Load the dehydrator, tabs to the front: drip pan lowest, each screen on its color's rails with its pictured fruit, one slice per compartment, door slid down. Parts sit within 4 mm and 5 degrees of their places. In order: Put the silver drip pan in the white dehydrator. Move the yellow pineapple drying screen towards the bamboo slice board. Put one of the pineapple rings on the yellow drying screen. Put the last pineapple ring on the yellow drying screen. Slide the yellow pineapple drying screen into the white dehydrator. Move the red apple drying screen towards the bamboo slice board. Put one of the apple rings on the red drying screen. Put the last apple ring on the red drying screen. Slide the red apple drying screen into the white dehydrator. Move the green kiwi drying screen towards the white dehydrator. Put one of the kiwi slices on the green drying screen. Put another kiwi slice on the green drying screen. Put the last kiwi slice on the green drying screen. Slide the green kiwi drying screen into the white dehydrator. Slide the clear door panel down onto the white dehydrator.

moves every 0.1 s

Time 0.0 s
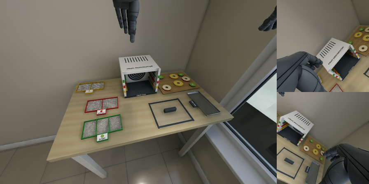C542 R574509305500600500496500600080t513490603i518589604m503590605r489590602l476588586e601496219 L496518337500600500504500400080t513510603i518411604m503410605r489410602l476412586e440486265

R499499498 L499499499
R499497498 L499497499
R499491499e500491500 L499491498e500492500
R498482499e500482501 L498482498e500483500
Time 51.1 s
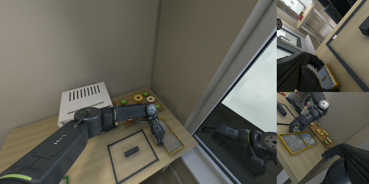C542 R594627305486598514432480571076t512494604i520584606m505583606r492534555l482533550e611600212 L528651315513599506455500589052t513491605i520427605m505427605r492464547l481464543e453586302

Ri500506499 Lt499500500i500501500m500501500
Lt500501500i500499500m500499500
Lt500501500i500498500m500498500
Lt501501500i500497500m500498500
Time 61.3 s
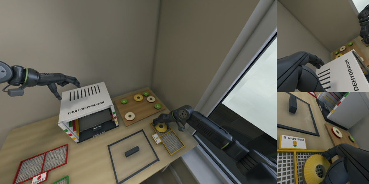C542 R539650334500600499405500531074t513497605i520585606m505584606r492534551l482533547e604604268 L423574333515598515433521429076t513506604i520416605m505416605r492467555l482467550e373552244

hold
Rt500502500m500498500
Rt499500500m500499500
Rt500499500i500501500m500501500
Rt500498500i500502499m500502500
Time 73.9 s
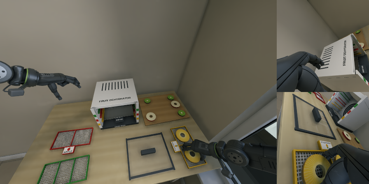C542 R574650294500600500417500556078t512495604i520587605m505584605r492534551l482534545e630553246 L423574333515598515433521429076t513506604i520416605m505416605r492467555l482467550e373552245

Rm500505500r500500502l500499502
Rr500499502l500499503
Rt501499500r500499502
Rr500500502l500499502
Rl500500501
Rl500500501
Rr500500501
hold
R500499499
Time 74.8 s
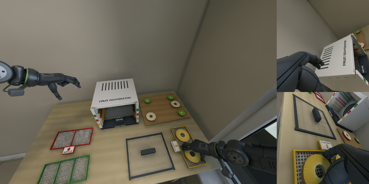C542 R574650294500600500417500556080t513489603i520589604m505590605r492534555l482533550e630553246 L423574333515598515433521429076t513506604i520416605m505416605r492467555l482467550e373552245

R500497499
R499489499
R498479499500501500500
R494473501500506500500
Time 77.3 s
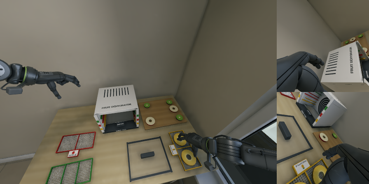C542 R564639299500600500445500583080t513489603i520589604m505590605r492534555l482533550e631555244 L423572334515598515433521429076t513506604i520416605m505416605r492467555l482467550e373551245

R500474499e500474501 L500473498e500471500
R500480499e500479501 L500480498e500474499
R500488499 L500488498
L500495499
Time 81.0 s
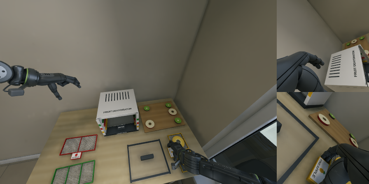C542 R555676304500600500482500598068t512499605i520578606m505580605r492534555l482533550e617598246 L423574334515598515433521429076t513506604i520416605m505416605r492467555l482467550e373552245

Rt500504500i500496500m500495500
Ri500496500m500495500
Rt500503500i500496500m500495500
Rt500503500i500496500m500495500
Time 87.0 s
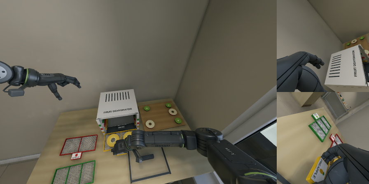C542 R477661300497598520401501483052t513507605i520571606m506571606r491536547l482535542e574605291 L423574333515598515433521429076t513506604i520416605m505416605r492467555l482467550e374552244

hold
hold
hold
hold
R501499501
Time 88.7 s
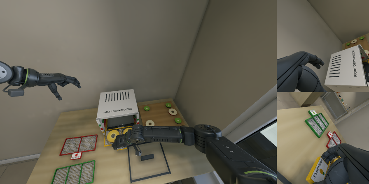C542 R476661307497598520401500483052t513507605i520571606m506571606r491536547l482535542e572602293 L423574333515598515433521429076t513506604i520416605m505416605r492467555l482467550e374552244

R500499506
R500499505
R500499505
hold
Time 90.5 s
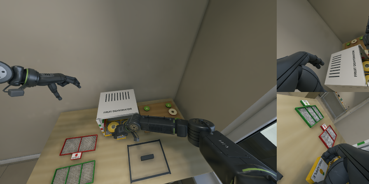C542 R473661324496598519401499483052t513506605i520571606m505571606r491536547l482535542e565598298 L423574333515598515433521429076t513506604i520416605m505416605r492467555l482467550e374552244

R497499522
R498499514
R500499507
hold
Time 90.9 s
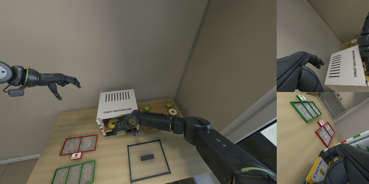C542 R472661330496598519401499483052t513506605i520571606m505571606r491536547l482535542e562597299 L423574333515598515433521429076t513506604i520416605m505416605r492467555l482467550e374552244

hold
hold
R500498500503499501500t500530494i499485498m500485495
R500498501506499501500t499524496i499488499m500487496
R500498502508499501500t499520497i499491499m500490497
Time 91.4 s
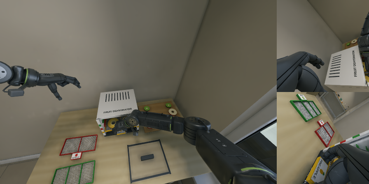C542 R472661331495598522402499482052t512506605i520570605m505571605r491536547l482535542e562597299 L423574333515598515433521429076t513506604i520416605m505416605r492467555l482467550e374552244

R500498502508499501500t499518499i499493500m500491498
R500498502508499502500t500516499i499494500m500492498e502499501
R501499502508500502500t499514499i500494500m500493498
R501499503508500502500t499513499i500495500m500492498
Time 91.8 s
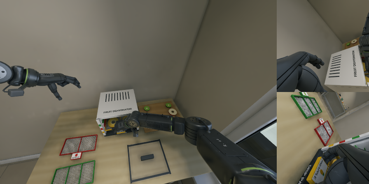C542 R471661332493595530402499482053t512505605i520571605m505571605r491536547l482535542e563597299 L423574333515598515433521429076t513506604i520416605m505416605r492467555l482467550e374552244

R501499503508500502500t499512499m500492498
R500499503508499502500t499511500
R500499503508499503500t500511500i500496500m500493499
R500499503508500503500
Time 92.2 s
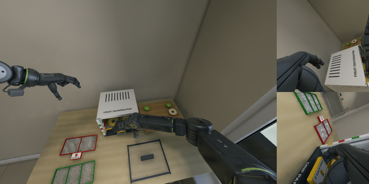C542 R471661334491592538402499481054t512504604i520571605m506571605r491536547l482535542e564598298 L423574333515598515433521429076t513506604i520416605m505416605r492467555l482467550e374552244

R500499503508500503500m500494499
R501499502508500502500
R501499502508500502500t500511500
R501499503508500502500
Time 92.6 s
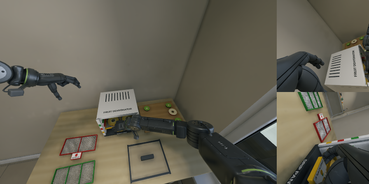C542 R471661335489588546402497481054t512505604i520571605m506571605r491536547l482535542e565600297 L423574333515598515433521429076t513506604i520416605m505416605r492467555l482467550e374552244

R501500503508500502500
R501500503508500502500
R501500503508499503500
R500500503507499503500
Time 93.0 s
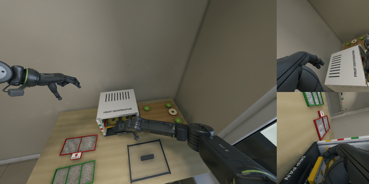C542 R471661337487583554402497481054t512504604i520571605m506571605r491536547l482535542e566603294 L423574333515598515433521429076t513506604i520416605m505416605r492467555l482467550e374552244

R500500502506500502500
R500499503
R500499503503500501500
R500499503t501511500m499494499
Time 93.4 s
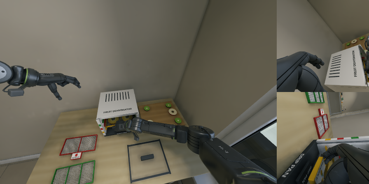C542 R470661338485580558402496480054t512504604i520571605m506571605r491536547l482535542e566604293 L423574333515598515433521429076t513506604i520416605m505416605r492467555l482467550e374552244

R500499503
R501499504
R501499504
R500499504
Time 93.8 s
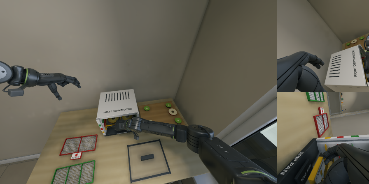C542 R470661340485580559402496480054t513505605i520571605m505571605r491536547l482535542e565604294 L423574333515598515433521429076t513506604i520416605m505416605r492467555l482467550e374552244

R500499504
R500499504
R500499503
R500499503
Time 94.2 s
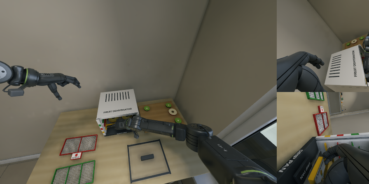C542 R470661342485580559402496480054t513505605i520571606m505571605r491536547l482535542e564603295 L423574333515598515433521429076t513506604i520416605m505416605r492467555l482467550e374552244

R500499503
hold
hold
hold
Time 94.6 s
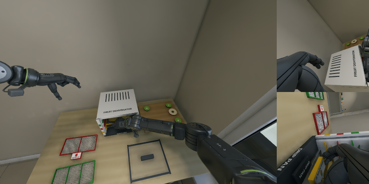C542 R469661343485580559402496480054t513505605i520571606m505571605r491536547l482535542e563602295 L423574333515598515433521429076t513506604i520416605m505416605r492467555l482467550e374552244

hold
hold
hold
R502498499
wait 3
Rt500508500i499497500m500496499
Rt500503500i500499500m500499500
Rt500499500i500501500m500501500
Rt500499500i500501500m500501500
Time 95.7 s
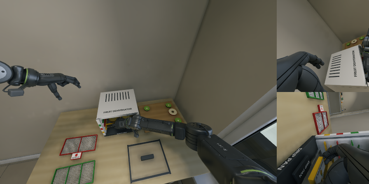C542 R470661343485580559402496480055t513504605i521572606m505572605r491536547l482535542e564602295 L423574333515598515433521429076t513506604i520416605m505416605r492467555l482467550e374552244

Rt500498500i500502500m500502500
Rt500498500i500503500m500503500
R501500498t500495500i500507500m500507500r500499501l500500501
Rt500492500i500510500m500510500
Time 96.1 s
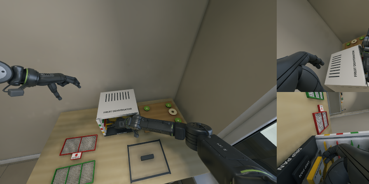C542 R470661343485579559402496480060t513502605i521575606m505574605r491536547l482535543e564602296 L423574333515598515433521429076t513506604i520416605m505416605r492467555l482467550e374552244

Rt500494500r500499505l500498504
Rr500499504l501497504
Rl501498505
Ri499500500r500498503l500500503
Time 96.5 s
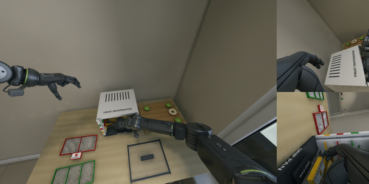C542 R470661343485579559402496480076t513495605i521584606m505583605r492534551l482532547e564602295 L423574333515598515433521429076t513506604i520416605m505416605r492467555l482467550e374552244

Rr500499503l500501502
Rr500500502l500500501
R501499497l501500501
R503498488r500501501
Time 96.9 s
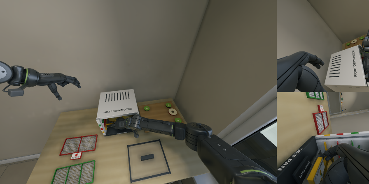C542 R470661342485579559402496480076t513495605i520584605m505583605r492533554l482533549e564602295 L423574333515598515433521429076t513506604i520416605m505416605r492467555l482467550e374552244

R505498478
R507497469r500500501
R507496464
R502497458496501499500
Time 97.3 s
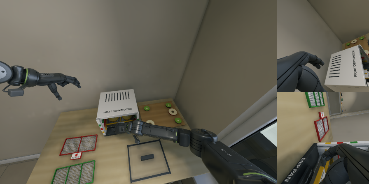C542 R471660333485580559402496480076t513495605i520584605m505583605r492534555l482533550e568606291 L423574333515598515433521429076t513506604i520416605m505416605r492467555l482467550e374552244

R495499455492502498500
R482502458484504497500
R470505463477506496500
R462506468472508496500
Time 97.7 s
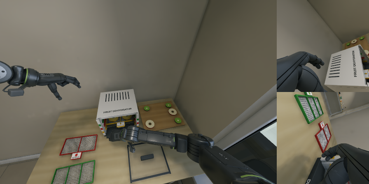C542 R465661319490590543401496486076t513495605i520584605m505583605r492533555l482533550e565611288 L423574333515598515433521429076t513506604i520416605m505416605r492467555l482467550e373552244

R459507470470508495500
R460507471471508496500
R462506473472507496500e452495502
R469505477477506497500e459492504
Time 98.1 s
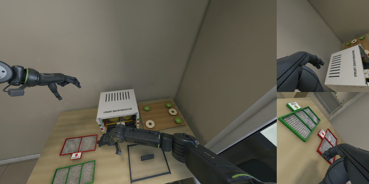C542 R454664310497599516400498495076t513495605i520584605m505583605r492533555l482533550e550611288 L424574333515598515433521429076t513506604i520416605m505416605r492467555l482467550e374552244

R477503483483504497500e468489507
R487502490490502498500e481491505
Re490494503
hold
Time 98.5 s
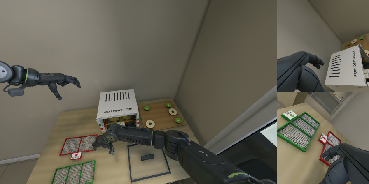C542 R447665305501600500400501498076t513495605i520584605m505583605r492533555l482533550e542608290 L424574333515598515433521429076t513506604i520416605m505416605r492467555l482467550e374552244

hold
hold
hold
B501507505
B503519514
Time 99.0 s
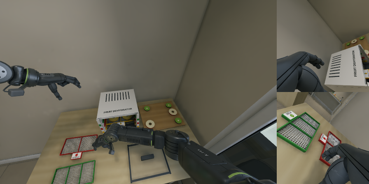C542 R447665305500600500400500498076t513495605i520584605m505583605r492533555l482533550e540607290 L423574333515598515432521429076t513506604i520416605m505416605r492467555l482467550e373552244

B506532522
B507541528
B507546531
B507545531
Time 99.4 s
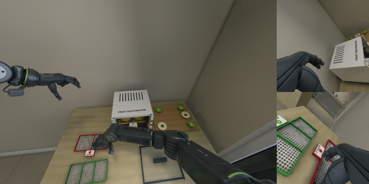C542 R447666305501600500400501498076t513495605i520584605m505583605r492533555l482533550e541607289 L423574333515598515433521429076t513506604i520416605m505416605r492467555l482467550e374552244

B506539527
B504528520
R507498498500501501500 B502515511
hold
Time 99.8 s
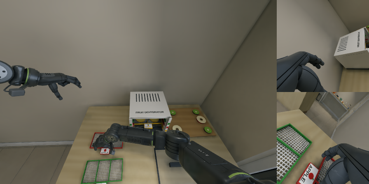C542 R449666305501600500400501498076t513495605i520584605m505583605r492533555l482533550e545608290 L425575333515598515433521429076t513506604i520416605m505416605r492467555l482467550e376552244

R505498499
hold
hold
hold
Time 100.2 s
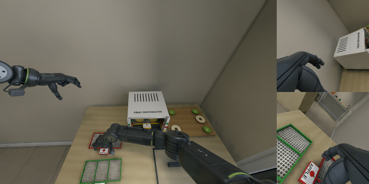C542 R447665305500600500400500499076t513495605i520584605m505583605r492533555l482533550e540608290 L423574333514598515432521429076t513506604i520416605m505416605r492467555l482467550e373552244

hold
hold
hold
hold
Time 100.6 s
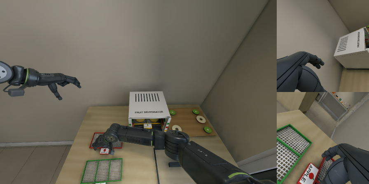C542 R448665305500600500400500499076t513495605i520584605m505583605r492533555l482533550e542608290 L424574333515598515433521429076t513506604i520416605m505416605r492467555l482467550e374552244

hold
hold
R500501498
R500508497
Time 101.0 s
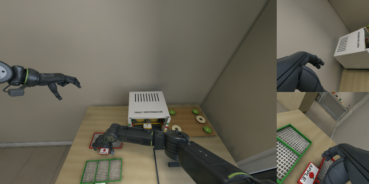C542 R447665305500600500400500499076t513495605i520584605m505583605r492533555l482533550e541608290 L424574333515598515433521429076t513506604i520416605m505416605r492467555l482467550e374552244

R500516496
R500522496
R500523498501501500500
R500521500
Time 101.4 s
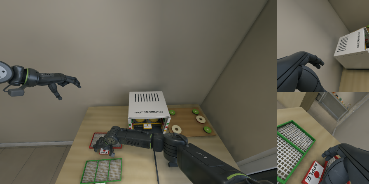C542 R447672305500600500400500499076t513495605i520584605m505583605r492533555l482533550e539609287 L424574333515598515433521429076t513506604i520416605m505416605r492467555l482467550e374552244

R501518501
R501512501
hold
hold
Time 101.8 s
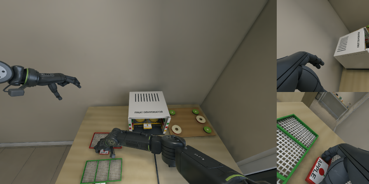C542 R447676305500600500400500500076t513495605i520584605m505583605r492533555l482533550e538610286 L424574333515598515433521429076t513506604i520416605m505416605r492467555l482467550e374552244

hold
R501500499500500500500m500501501
hold
Rt500505500i500495500m500494501
Rm500495500
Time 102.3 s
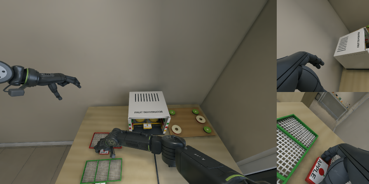C542 R447676305500600501400500500071t513498605i520581606m505582605r492533555l482533550e538611286 L424574333515598515433521429076t513506604i520416605m505416605r492467555l482467550e374552245

hold
R502501499t500504500i500496500m500495500
Rt499505500i500496500m500495500
Ri500496500m500494501
Rt500504500i500496500
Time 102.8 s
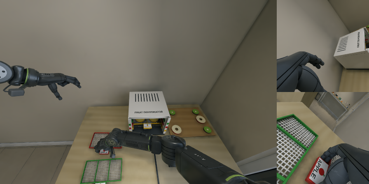C542 R447677305500600501400500500062t513503605i520576605m505578605r492533555l482533550e538611286 L424574333515598515433521429076t513506604i520416605m505416605r492467555l482467550e374552245

Rt500504500i500496500m500495500
Rt500504500i500496500m500495500
Rt500499500i500501500
Rm500495500
hold
